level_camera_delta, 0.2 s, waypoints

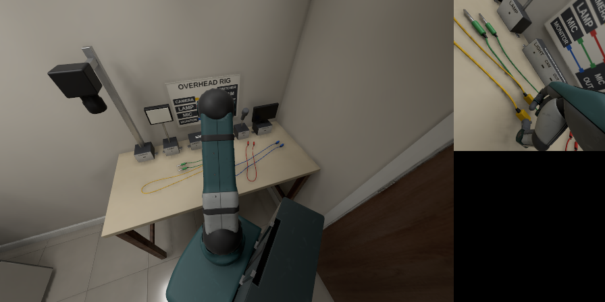R -44 751 588, 21 97 8, -35 0 94, 12, tips 18 28 107, 17 66 108, 6 43 74. Base. Head -59 47. Camera 1629, 0 73 69, 100 0 0

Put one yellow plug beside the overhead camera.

R500510498500500500501t500499500i500500500m500500499 B500500500
